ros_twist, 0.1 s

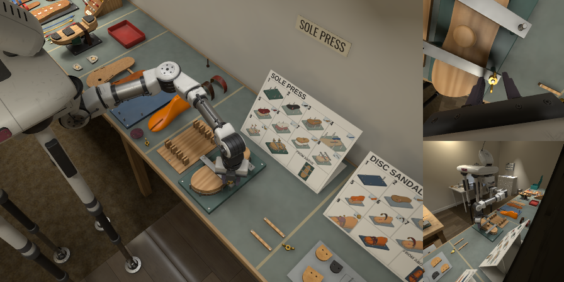R 542 -501 927, 0 0 -100, 64 -76 0, 40. Base. Camera 72 -943 2043, 39 45 -80, 75 -66 -1

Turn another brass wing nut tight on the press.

twist: {linear: {x: -0.021, y: -0.007, z: 0.009}, angular: {x: 0.00, y: 0.00, z: 0.07}}
gripper: {position: 0.040}
cmd_vel: {linear: {x: 0.000, y: 0.000}, angular: {z: 0.00}}
